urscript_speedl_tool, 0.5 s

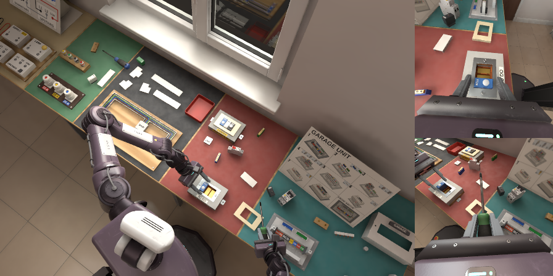R 235 1340 145, -7 71 70, 99 0 11, 26. L -10 1445 356, 58 71 -40, -56 0 -83, 58. Base. Camera 1508, 0 92 38, 100 -1 0

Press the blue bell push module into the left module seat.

speedl(in_tool([0.000, -0.001, -0.001, 0.00, 0.00, 0.00]), a=5) # right
rq_move(255) # right
speedl(in_tool([0.053, -0.003, -0.055, 0.02, 0.00, -0.02]), a=5) # left
rq_move(122) # left
set_base([0.000, 0.000, 0.000])
